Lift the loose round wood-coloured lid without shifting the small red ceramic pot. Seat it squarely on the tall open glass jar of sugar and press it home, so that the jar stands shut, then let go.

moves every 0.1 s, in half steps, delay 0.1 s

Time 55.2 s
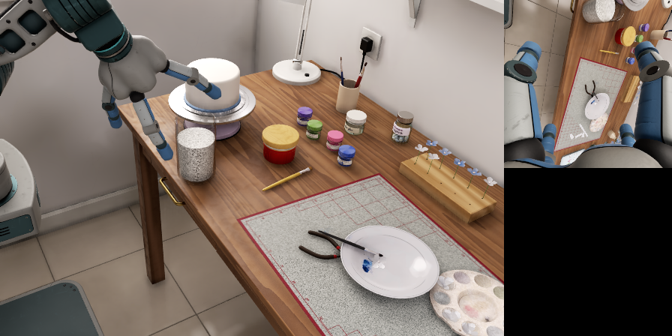C538 R469621447534585540593463499160t500407658i593500658m500593658r407500658e400601434

hold
R500494500
R500480500e500482500
R500464500e500464500
R500452500e500452500
R500446500e500448500
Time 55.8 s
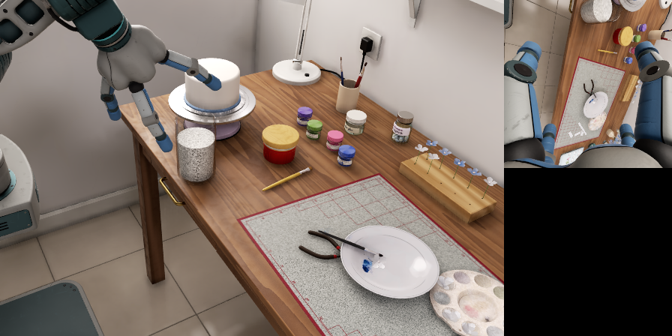C538 R469616447534585540593463499160t500407658i593500658m500593658r407500658e400597434

R500446500e500450500
R501452502e500452500
R500464500e500462500
R500480500e501474502
hold
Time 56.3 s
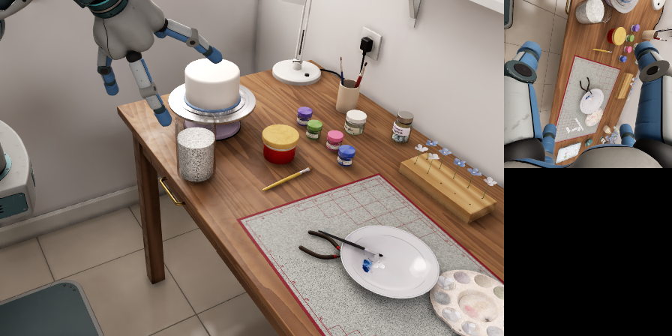C538 R469604447534585540593463499160t500407658i593500658m500593658r407500658e400583434

hold
hold
hold
hold
R512512523496504497500t500508500i492500500m500492500r508500500
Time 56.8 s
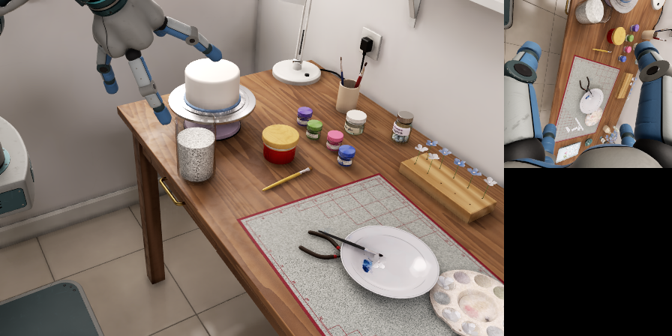C538 R469604447534585540593463499160t500407658i593500658m500593658r407500658e400583434

R526526549494510494500t500512500i488500500m500488500r512500500e511532537
R540540574492514493500t500511500i489500500m500489500r511500500e519554556
R543544584492516493500t500511499i490500499m500490499r510500499e523560565
R547548588492516493500t500510500i489500500m500489500r511500500e523560569
R549550592492516493500t500503501i494500501m500494501r506500501e523562569
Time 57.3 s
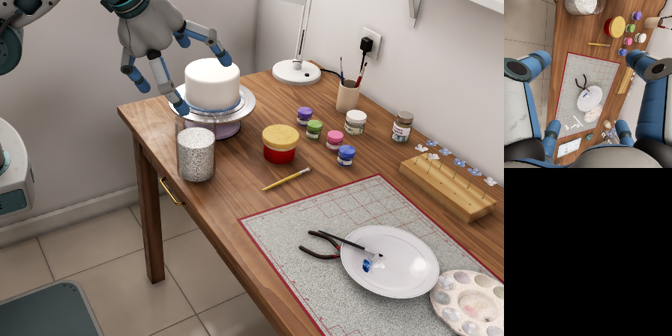C538 R479614465542586530591458491133t500425657i576500658m500577658r423500658e405595448

R550550593492516493500t500515501i476500501m500476501r524500501e522560567
R552548593494514494500t500505500i494500500m500494500r506500500e521552561
R552548593495514496500t500517499i477500499m500477499r523500499e525550555
R551550591495512496500t500494499i509500499m500509499r491500499e526542552
R551550591497512495500
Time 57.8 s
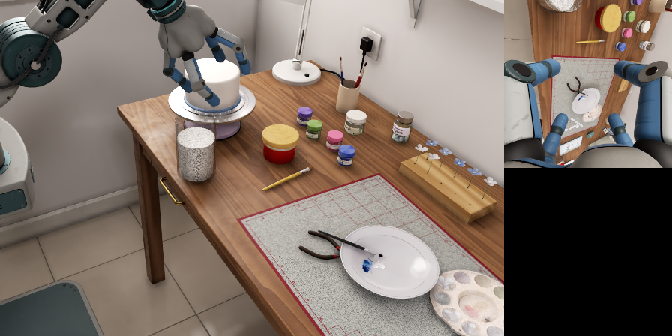C538 R492627488548586519588455483100t500438658i558500659m500558659r442500659e411607463

R551548591498512496500i514500499m500514499r486500499
R554548592499512498500e536522546
R552548593498510501500e535514540
R551550591499508503500e542508541
R553550590500508504500e550504546
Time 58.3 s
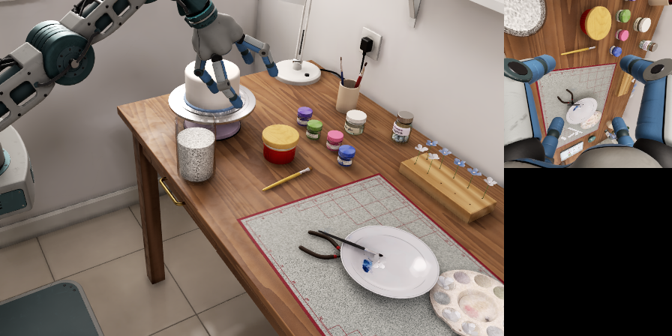C538 R504639509549586513586455476124t500429658i571500658m500571658r429500658e419611473

R553550590499508507500e561508558
R552552588500508509500
R552562585499508514500
R553566578500508518500
R550576568500506521500
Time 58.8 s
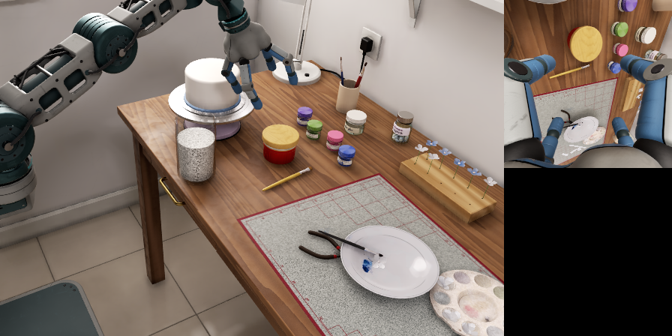C538 R518655533538592508589466469124t500429658i571500658m500571658r429500658e440614493

R549584558500506521500
R543590547501506522500
R540590537502506524500e562566544
R533580523501504520500e550558525
R524562512501502515500e538552511
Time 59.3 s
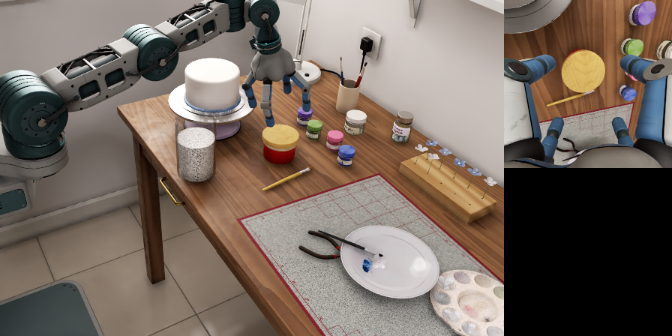C538 R528678545519598506592485464124t500429658i571500658m500571658r429500658e456626506

R511534503502500508500e522538502
R504512500e508524494
Re502510495
hold
hold
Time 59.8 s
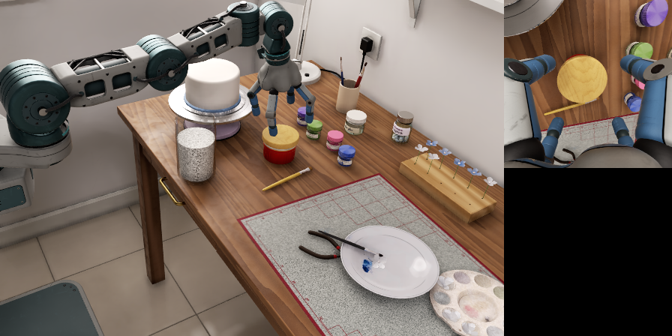C538 R530682545515599506593488464124t500429658i571500658m500571658r429500658e458631507

hold
hold
R502522499498500505500
R503548501495500512500
R501562502495502512500
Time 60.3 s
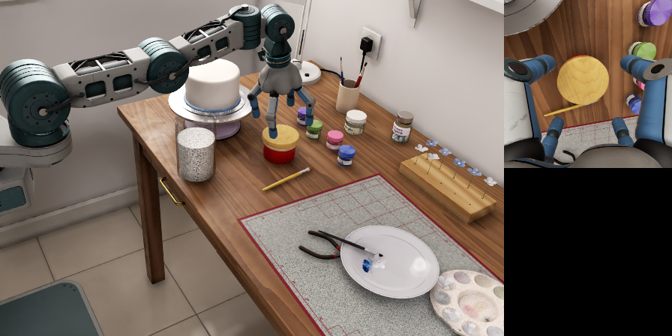C538 R530685545513599506593490464124t500429658i571500658m500571658r429500658e459632507

R499558503498500508500
R501544497498500505500
R502532499
R499518503
hold
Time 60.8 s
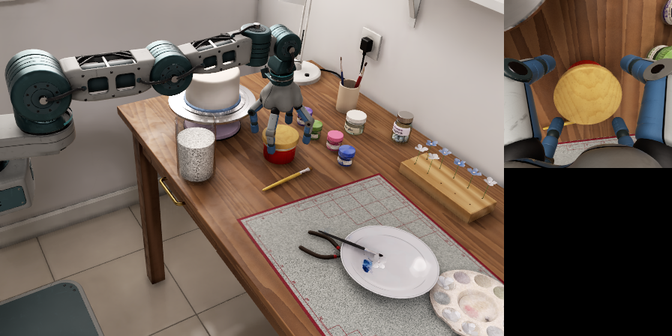C538 R529698546506600503593495464124t500429658i571500658m500571658r429500658e461636511

Re502460490
hold
hold
hold
Rt500506500i495500500m500495500r505500500
Rt500512500i489500500m500489500r511500500
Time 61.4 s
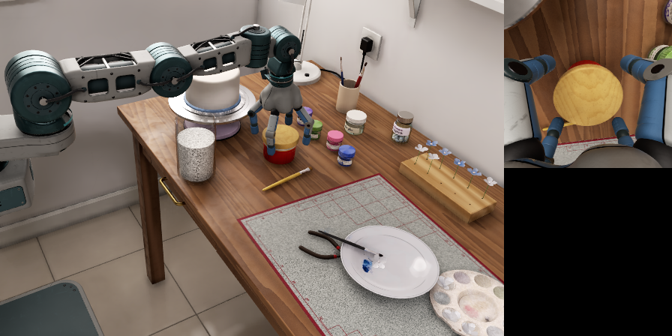C538 R530698545507600503593495464124t500429658i571500658m500571658r429500658e461637511

Rt500512500i489500500m500489500r511500500
Rt500512500i489500500m500489500r511500500
Rt500510500i488500500m500488500r512500500
Rt500505500i495500500m500495500r505500500
Rt500501500i499500500m500499500r501500500
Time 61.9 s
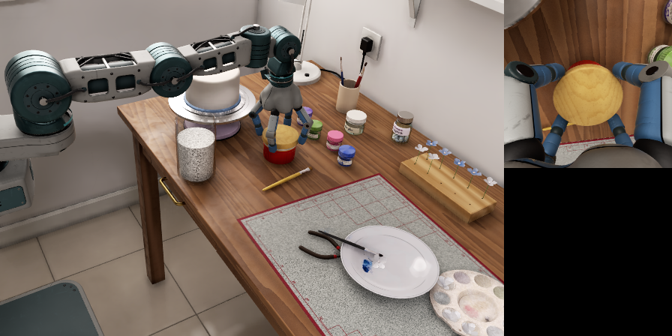C538 R530698545507600503593495464095t500444658i557500658m500559658r442500658e461637511

Rt500513498i480500497m500480497r520500497
Rt500526493i461500489m500460489r539500489
Rt500535489i449500481m500448481r551500481
hold
Rt500533490
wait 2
R500478500e498484496
R499456498
R490430494e497430481
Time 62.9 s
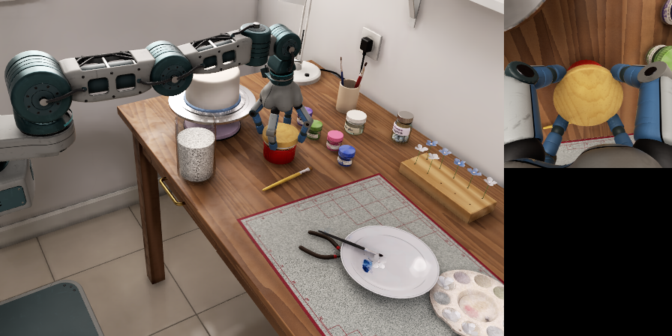C538 R530695545507600503593495464091t500447657i555500657m500557658r445500657e461636511

R476418490e488418465
R460414481
R447422476
R436428473
R429432470
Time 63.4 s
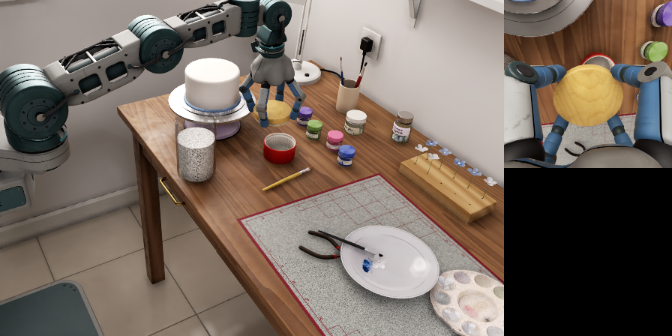C538 R519673541507600503593494464091t500447657i555500657m500557658r445500657e454614499

R426442467
R421452467
R416462466e439466444
R412472463
R410484460
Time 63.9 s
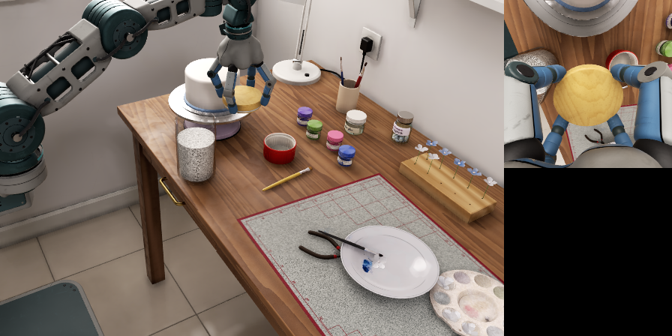C538 R498662532508600503593494464091t500447657i555500657m500557658r445500657e438602484

R410494460
R412500463
R419506468
R441518475
R464526483e469504480
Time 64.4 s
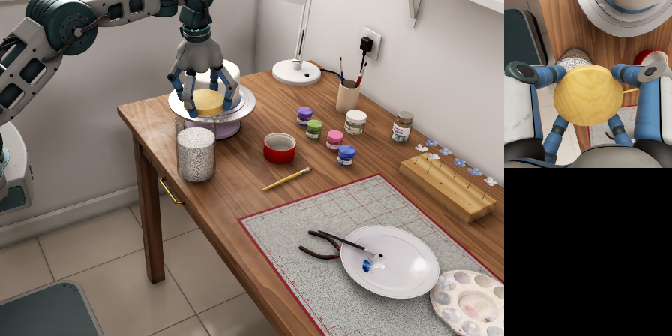C538 R479662523508600503593494464091t500447657i555500657m500557658r445500657e422596473

R483520493
hold
hold
R502500499
hold
